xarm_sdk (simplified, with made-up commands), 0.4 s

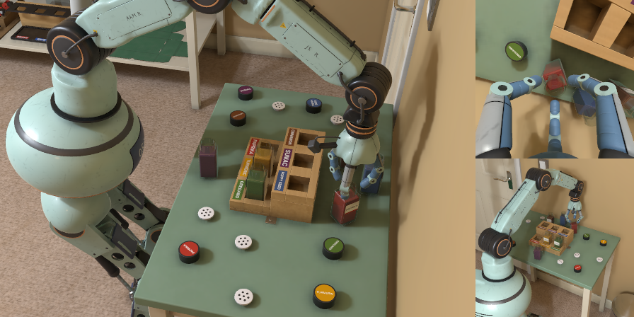R 559 -240 111, -1 0 -100, 40 92 0, 49, tips 0 -32 146, 28 16 146, -28 16 146. Base. Camera 318 -1093 954, 0 74 -67, 100 0 0
arm.set_servo_cartesian([559.3, -240.5, 111.0, -179.9, -0.4, 156.5])
arm.set_gripper_position(291)
arm.move_thumb(0.0, -32.2, 146.3)
arm.move_index(27.7, 15.9, 146.5)
arm.move_middle(-28.3, 16.5, 146.1)
base.move(0.0, 0.0, 0.0)

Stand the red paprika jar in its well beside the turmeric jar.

arm.set_servo_cartesian([559.3, -240.5, 107.1, -180.0, -0.3, 156.4])
arm.set_gripper_position(219)
arm.move_thumb(0.0, -25.4, 146.3)
arm.move_index(21.4, 12.6, 146.5)
arm.move_middle(-23.4, 13.3, 146.1)
